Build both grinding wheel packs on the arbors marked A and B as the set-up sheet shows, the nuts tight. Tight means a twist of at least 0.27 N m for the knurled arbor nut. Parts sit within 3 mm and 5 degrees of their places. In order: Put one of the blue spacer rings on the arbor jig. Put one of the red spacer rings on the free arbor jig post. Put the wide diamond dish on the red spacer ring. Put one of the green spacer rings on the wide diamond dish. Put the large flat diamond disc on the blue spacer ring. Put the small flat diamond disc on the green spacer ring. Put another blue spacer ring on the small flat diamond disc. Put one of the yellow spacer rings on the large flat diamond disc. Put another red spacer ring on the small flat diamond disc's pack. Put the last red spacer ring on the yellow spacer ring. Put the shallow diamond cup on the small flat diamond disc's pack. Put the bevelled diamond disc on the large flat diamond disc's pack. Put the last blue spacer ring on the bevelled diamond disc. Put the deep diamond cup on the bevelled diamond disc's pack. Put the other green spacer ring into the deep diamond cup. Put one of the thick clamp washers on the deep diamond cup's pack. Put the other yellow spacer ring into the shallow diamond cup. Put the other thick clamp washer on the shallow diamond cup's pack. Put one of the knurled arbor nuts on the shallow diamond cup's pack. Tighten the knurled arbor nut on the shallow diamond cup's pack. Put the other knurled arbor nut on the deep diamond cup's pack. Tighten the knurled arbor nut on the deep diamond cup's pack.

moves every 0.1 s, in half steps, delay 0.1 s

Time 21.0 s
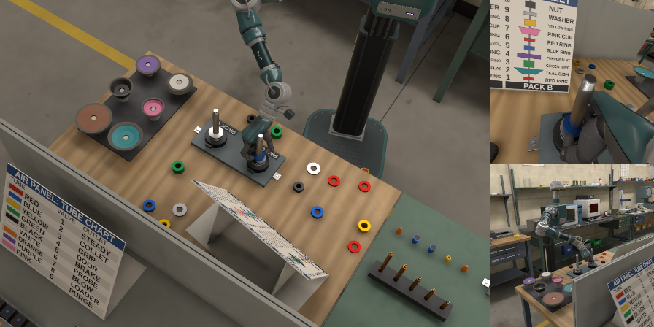C559 R522899502519589459411498455021t517521607i517571608m506545565r490542558l479540553e508823604

hold
Rt499504499i501495499l500501499
Rt499505498i501494498m500500499r500501499
Rm500500498r500501498l500501498
R502498500t500506499i501493498
Rm500500498
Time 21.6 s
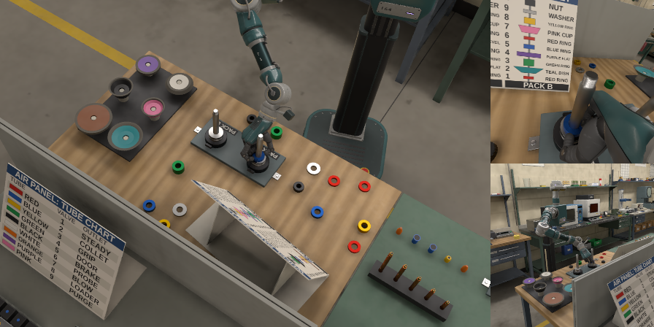C559 R522899502519589459411498455021t517521606i517571608m506545564r490543557l478542551e508824604

hold
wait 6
Rt500503499i501497499
Rt500500499i500499500
Rt500499500i500501500
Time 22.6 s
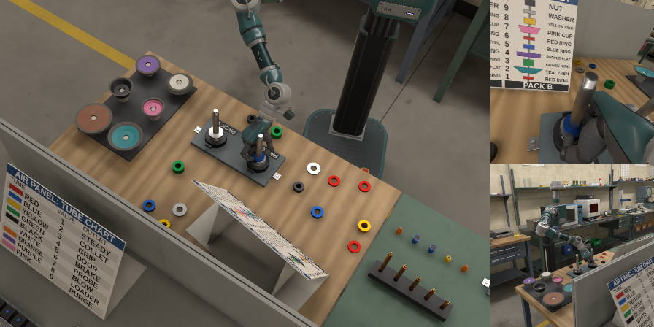C559 R522899502519589459411498455021t517521607i517571608m506545563r490543556l478542551e508823604

Rt500498500i500502500
Rt500497500i500502500
Rt499497501i500503500
Rt498492504i498507502m500499504r500499502l500499501
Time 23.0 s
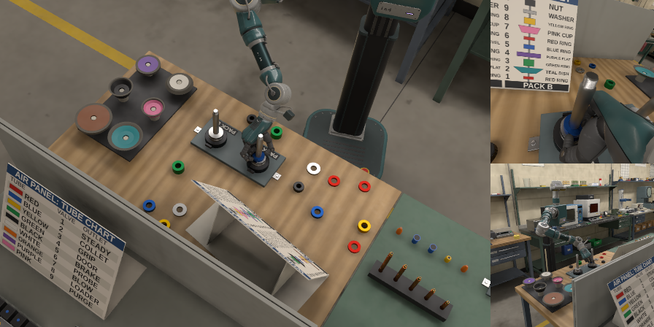C559 R522899502519589459411498455024t517519607i517573608m506545563r490543556l478542551e508824604

Rt498492504m500498507r500497504l501498505
Rt498491504m500499509r500498506l500499504
Rt498494502r500499504l500499503
R502488502t500501499m500501504l500500502
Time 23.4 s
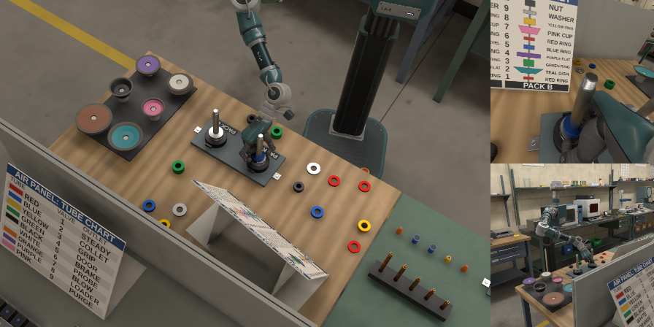C559 R522899502519589459411498455035t515511610i515580610m506543569r490540560l479540555e508823604

R504466502t501504498r500500502
R502436502m500500503l500500502
R504408502r500500502
R502388502m500500502r500500502l500500502
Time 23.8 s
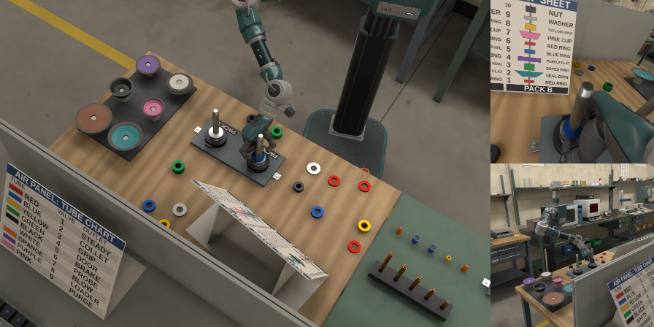C559 R522893502519589459411498455033t515513609i515580610m506544574r490540563l478540557e508821606

R504382502r500500502
R514390498500494500500l501500501e492462514
R536404495500486500500m500500499e494466506
R560442490498476500500l501499501
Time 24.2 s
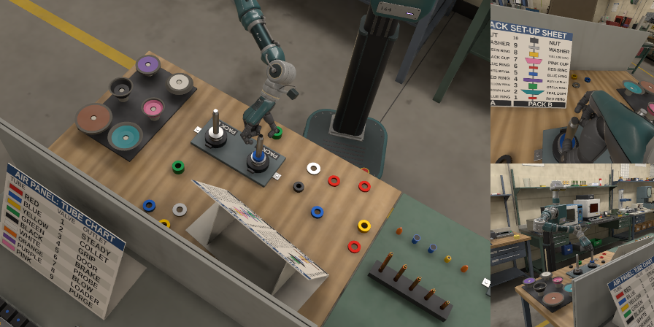C559 R523871502519589459411498454033t516514609i515580610m506544575r490540566l478540559e506814609

R581494484498468498500
R593538481500462498500
R597558481500460498500
R597562481498460498500
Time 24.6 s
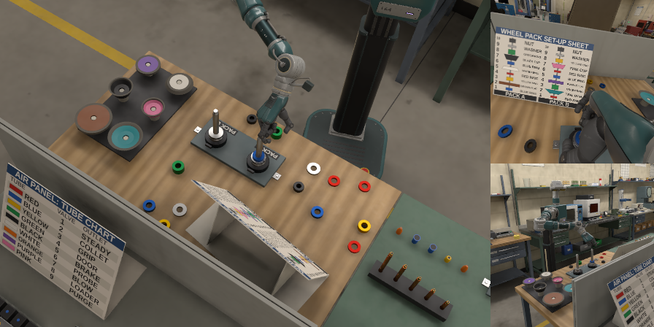C559 R537867499528589463422498437033t516514609i515580610m506544575r490540566l479539560e506814606

R597564481498460498500
R597562481498460498500e517528457
R597562481498460496500e519524453
R597562481498460496500
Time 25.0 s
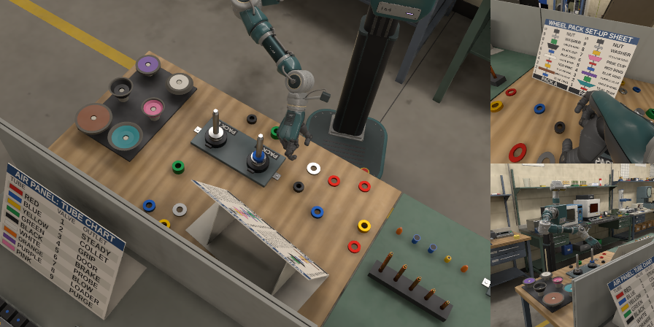C559 R556880495538588472442499418033t516514609i515580610m506544575r490540566l479539560e509820598

R597564481500460498500
R591564483500462498500
R579568484500468498500
R556566490500478498500
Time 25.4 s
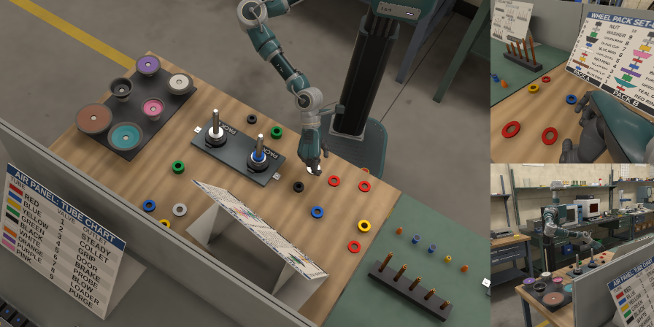C559 R575893492547587483467500406033t516514609i515580610m506544575r490540566l479539560e515826587

R530556495500488500500
R510536500
R502518502
hold
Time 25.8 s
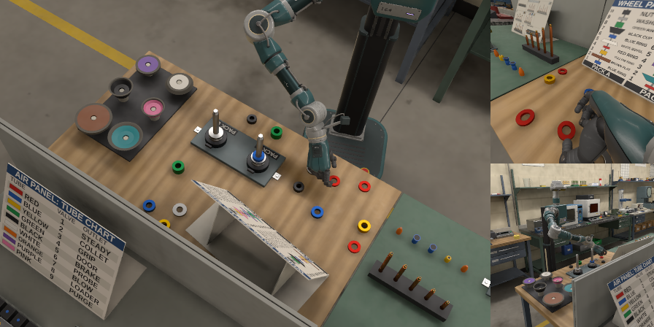C559 R583904490549587489477500403033t516514609i515580610m506544575r490540566l479539560e519832582

hold
hold
R512510498t500501499i500499499
R520524495
R520534495
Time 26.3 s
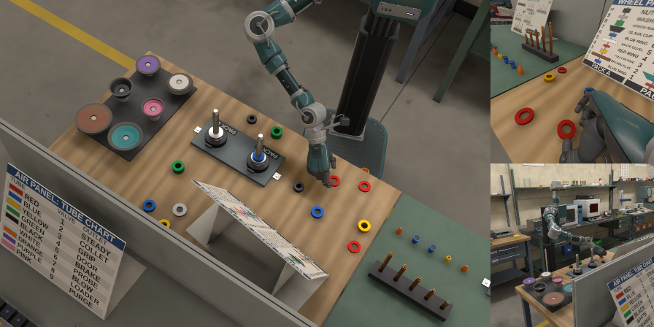C559 R583905490549587488477500403033t516514609i515580610m506544575r490540566l479539560e520833582

R512532494
R506524498e510510492
R502518502
R502508502
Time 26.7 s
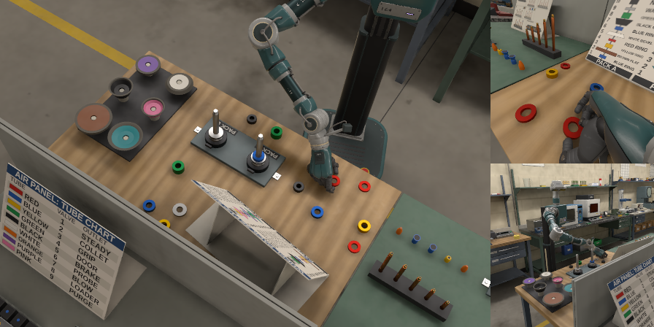C559 R586912489549586489477500403031t516515608i516579609m506544575r490540566l479539560e523837580

hold
hold
Rt500505499i501495499
hold
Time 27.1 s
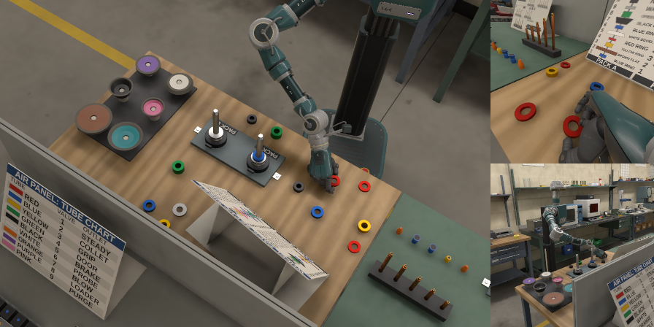C559 R586912489549586488477500403031t516515608i516579609m506544575r490540566l479539560e523837580

hold
Rt500505500i501495500
R502502502i501495500
Ri501495500
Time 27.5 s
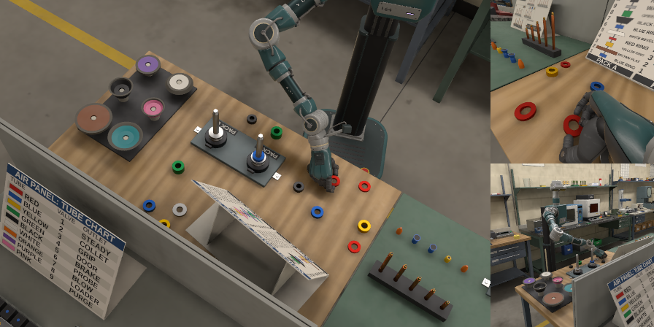C559 R586912489549587488477500403023t517520607i517572608m506544575r490540566l479539560e524837580

Rt499499499i500499499
Rt499502499i500497498m500500498r500500498l500501498
Rt499505498i500494497m500500497r500500497l500500497
Rt499506499m500500497
R502490502t499507499i501492498m500500497r500500497l501500497
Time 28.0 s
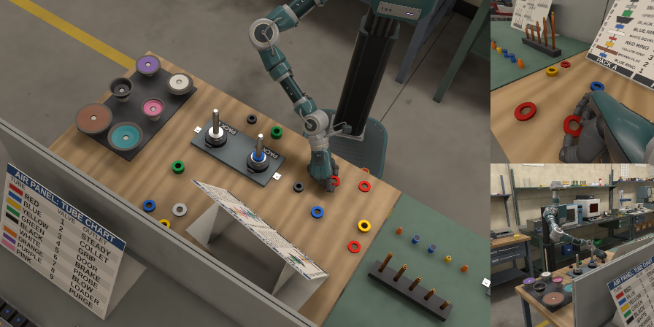C559 R586913489549587489477500403021t517521606i517571607m506544573r490540564l479539558e524837580

R502472502m500500497r500500497
R502446500t500506499i501493499m500500497l501501498
R502428502t500503499i500496499m500500497r500500497l500500498
R502432502m500500497l500500498
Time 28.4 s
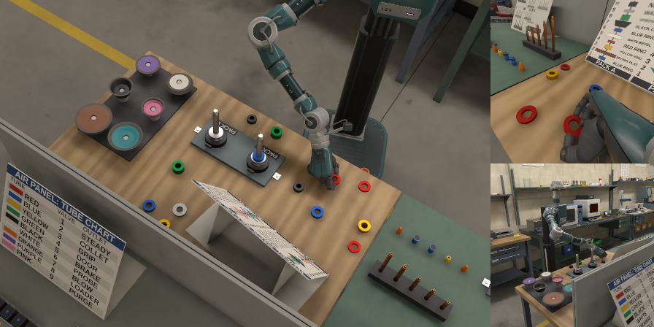C559 R586908489549587488477500403021t517521607i517570608m506544569r490540561l479540555e522835580

R504452502m500500497r499501498l500501498
R504474502l500501499e494480496
Rr499502500
hold
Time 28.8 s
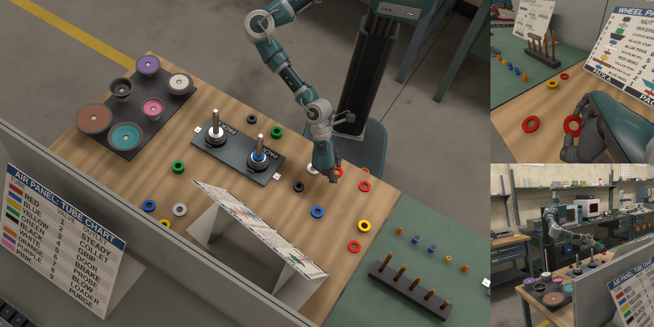C559 R586898489549587488477500403021t517521607i517571608m506544565r490541559l479540553e519830580

R502500502
hold
hold
B498497501
B496492504
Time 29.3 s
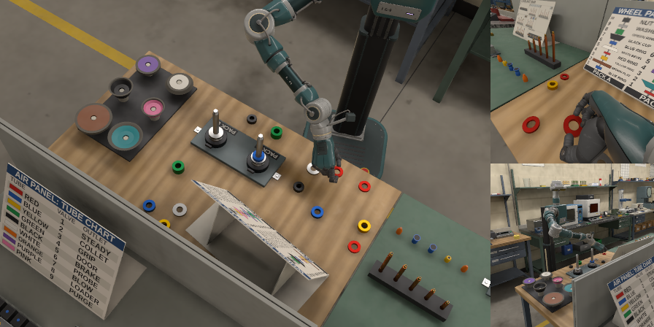C559 R586897489549587488477500403021t517521607i517571608m506544565r490542559l479541553e519829580

B492485507
B489478511
B485471513
B482466516
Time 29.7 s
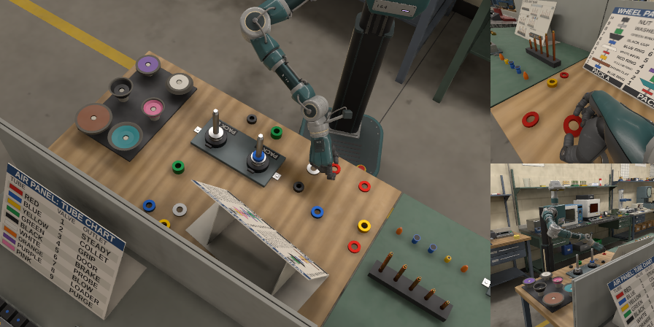C559 R583897492549587489479500402021t517521607i517571608m506544565r490542559l479541553e516829582

B479461518
B477456521
B476452523
B474449524
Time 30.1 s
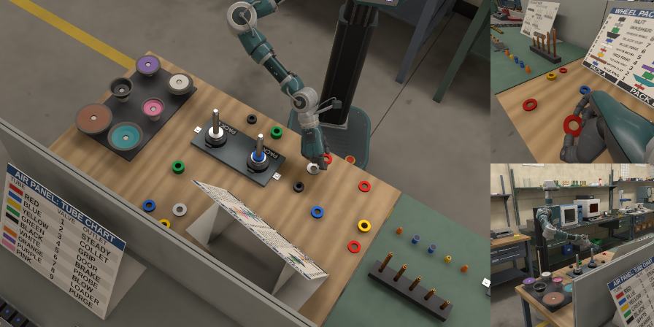C559 R577897502549587492484500401021t517521607i517571608m506544565r490542559l479541553e505829588

B473446525
B471443526
B471442528
B470441528
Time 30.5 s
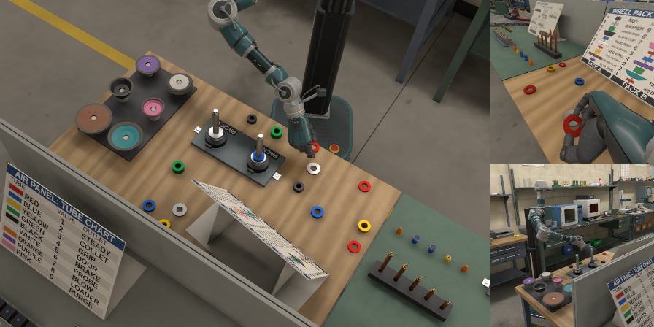C559 R566897514550587496491500400021t517521607i517571608m506544565r490542559l479541553e490829594

B471442528
B471442527
B472444526
B473446525
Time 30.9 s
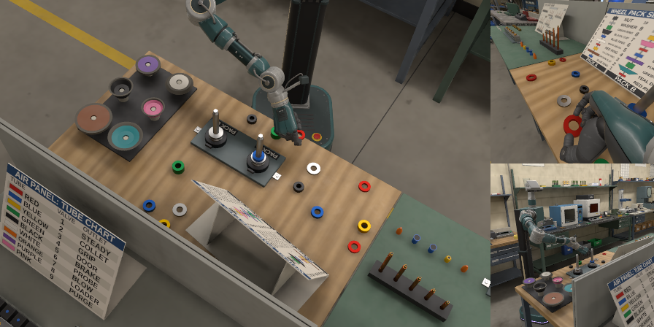C559 R555897526550587499499500400021t517521607i517571608m506544565r490542559l479541553e473829599

B474450524
B476454522
B478458520
B481463517
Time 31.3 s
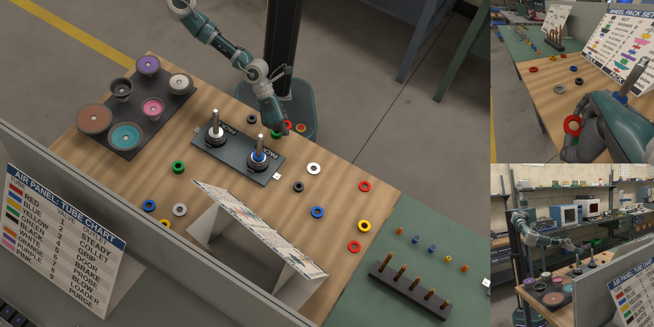C559 R545897535550587503505500400021t517521607i517571608m506544565r490542559l479541553e457829603

B484468515
B487474512
B490480510
B493487507
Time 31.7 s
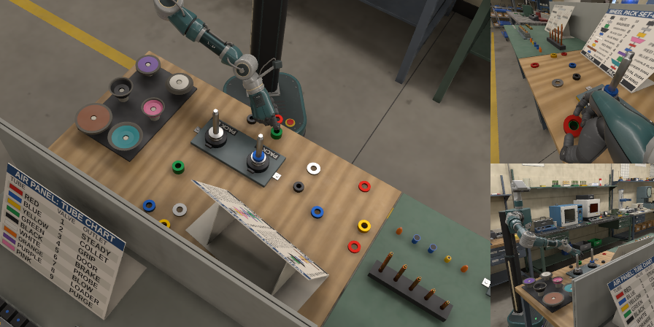C559 R538897540550586505509500400021t517521607i517571608m506544565r490542559l479541553e447829605

B496494503
hold
hold
hold
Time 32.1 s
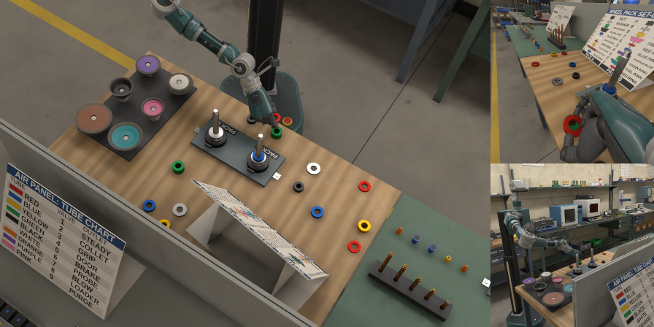C559 R537897541550587505510500401021t517521607i517571608m506544565r490542559l479541553e444829606

hold
R500476504
R498452502500502500500
R486424498500506500500
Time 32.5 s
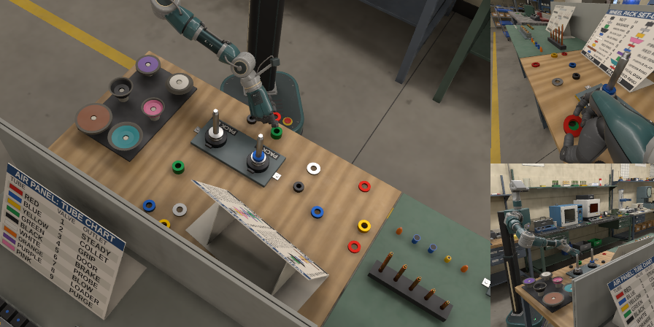C559 R537895541550586505510500401021t517521607i517571608m506544565r490542559l479541553e444828606

R468416495500512500500
R444418486500522500500t501503499m500500501e461460523
R425432482500530500500e459462529
R413444479500536500500e459470535
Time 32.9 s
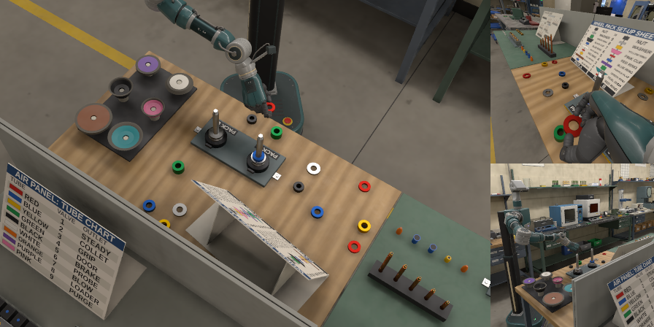C559 R528880539550587499499500400021t517521607i517571608m506544566r490542559l479541553e438821608

R409450477500538500500e461474537
R407452477500538500500e467480535
R407452477500538500500e469476533
R409454477500538500500
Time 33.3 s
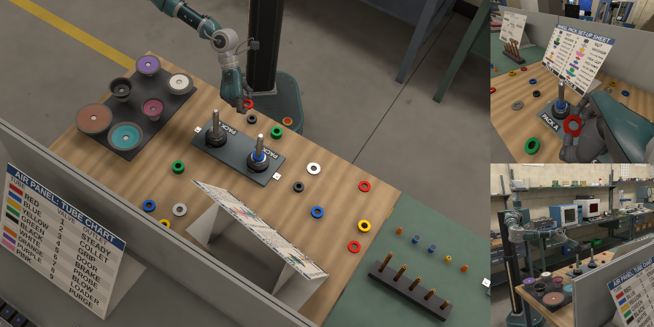C559 R510869533548587487473500404021t518521607i517571608m506544566r490542559l479541553e430816615

R409456477500538500500
R415470477500534500500
R427488482500530500500
R454514491500520500500
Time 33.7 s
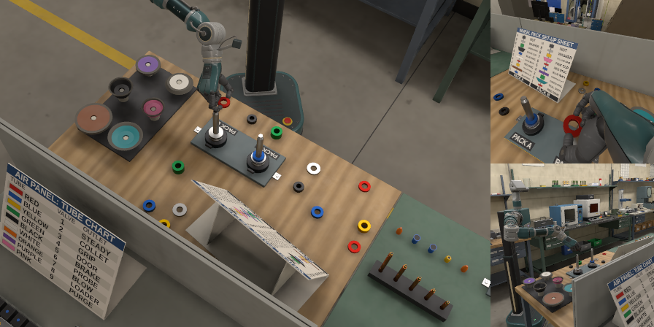C559 R491862528544586475450500413021t518521607i517571608m506544566r490542559l479541553e425812621

R482526497
R500524502
hold
R502500502
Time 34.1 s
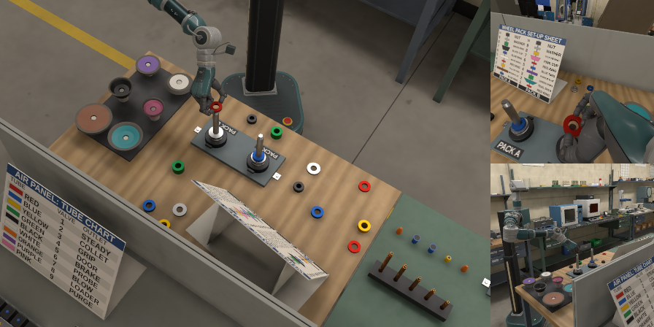C559 R487867527542586473445501416021t518521607i517571608m506544566r490542559l479541553e425813622

hold
hold
R500510498
R500522496502500500500
R500530498
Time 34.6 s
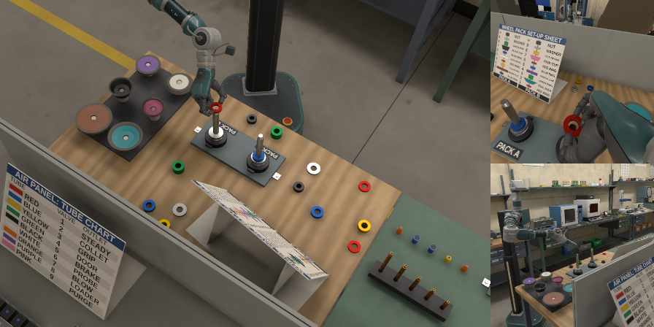C559 R487868526542586473445500416021t518521607i517571608m506544566r490542559l479541553e425814622

R502530500e506504492
R502532502
R502536502
R502554502
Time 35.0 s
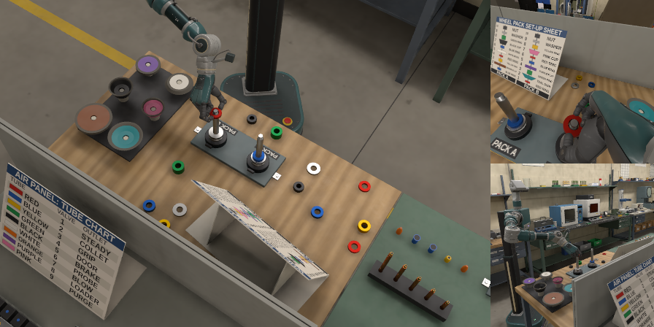C559 R487874526543587473445501416021t518521607i517570608m506544566r490542559l479541553e426815621

R502572500t498503498
R502584502
R502584502i501497499
R500570502
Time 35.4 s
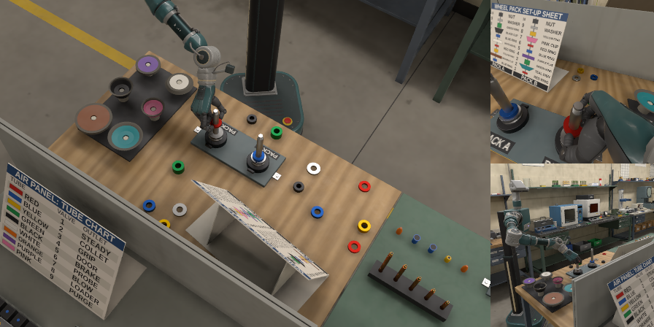C559 R487889526542587474445501416021t517521607i517571608m506544566r490542559l479541553e428820620

R500552500e512520492
R500532500
R500520500t500503499i500495499r500500499
Rt500504498m500501499
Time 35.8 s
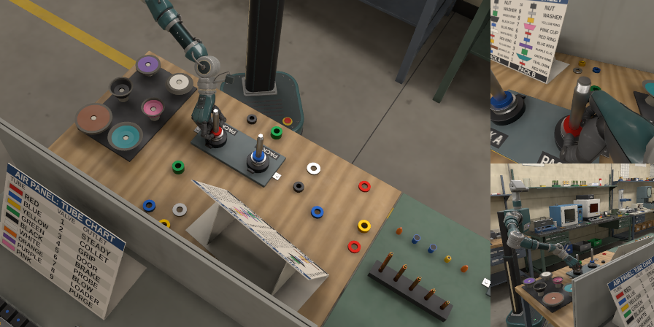C559 R487899526543587474445501416021t517521607i517571608m506544566r490542559l479541553e431825619

Rt500505498i500494499m500501498r500501498l500501499
Rt500506498
Ri501493498m500500498r500501498l500501499
Rt500507498
R502498502l500500499
hold
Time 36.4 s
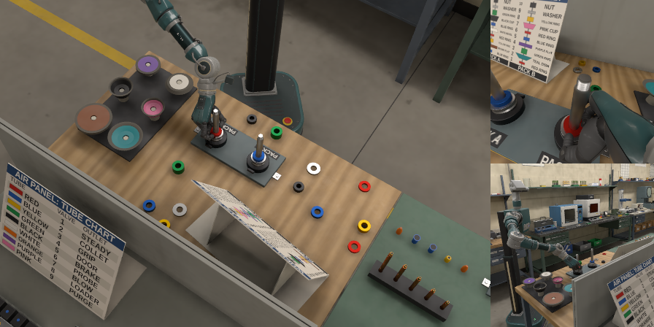C559 R487899526543586473445501416021t517521607i517570608m506545563r490543557l478542551e431826619

hold
hold
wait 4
Rt500505498i501495499
Rt500501500i500498500
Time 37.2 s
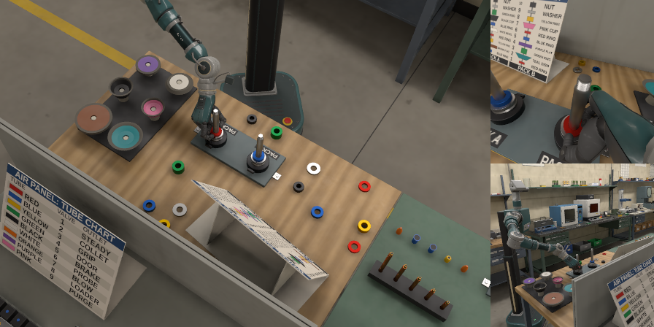C559 R487899526542587474445501416021t517521607i517570608m506545563r490543556l478542551e431826619

Rt500499500i500501500
Rt500498500
Rt500498500i500502500
Rt498497500i499503500
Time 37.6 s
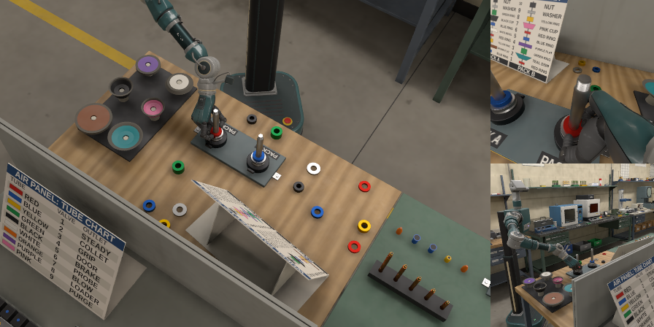C559 R487899526542587473445501417023t517520607i517572608m506545563r490543556l478542551e431826619

Rt498494502i499508500m500499502r500499502l500499501
Rt497492504i498510503m500499506l501499504
Rt498492503i499506502r500498506l500499503
Rt499496502i500501501m500500506r500499504l501499505
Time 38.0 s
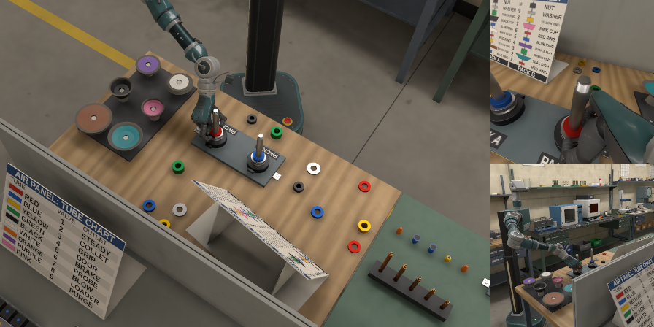C559 R487899526542587474445501416034t515513610i515581610m506543567r490542558l478540553e431826619

R502494502t500501499m500500505
R502472502t501503499i500499500m500500504r500500502l500500503
R502444502m500500503r500500502l500500502
R502414502r500500502
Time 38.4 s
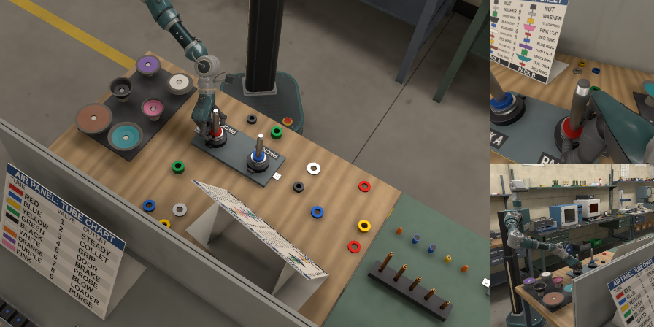C559 R487896526542587474445501417034t515513610i515580610m506543573r490541563l478540557e430825619

R498394502r500500502l501500501
R490382502502500502500r500500502l501500501e480448511
R472392499504500506500e480448513
R440430494506500512500r500499501l500499501e481460517
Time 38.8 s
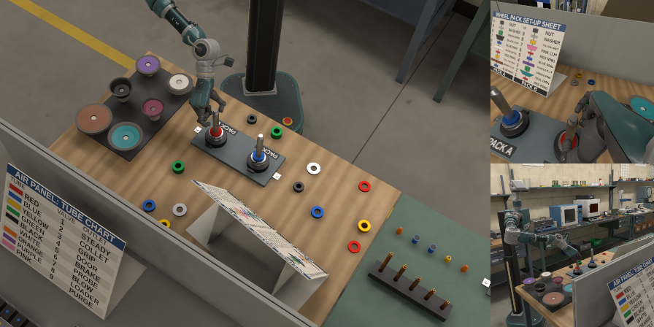C559 R485875526542587474445501417033t516513609i515580610m506543574r490541565l479540559e427817621

R410474491509500518500e481476523
R392508489511500520500e487486518
R390528489511500520500e492492512
R392536491509500522500
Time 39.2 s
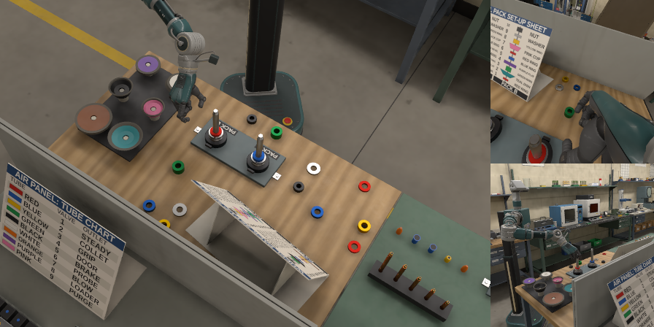C559 R467871524531593479445500417033t516513609i515580610m506543574r490540566l478539560e423811625

R392538491509500522500
R392536491509500522500
R392538491509502522500
R392538491509502522500
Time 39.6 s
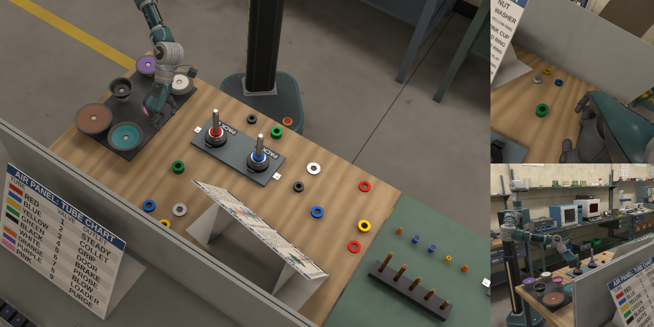C559 R444879521517598486445497416033t516513609i515580610m506543574r490540566l478539560e423811626

R394538491509502522500
R398536489509502520500
R408534491509502518500e519510473
R430528494506502514500e517508477
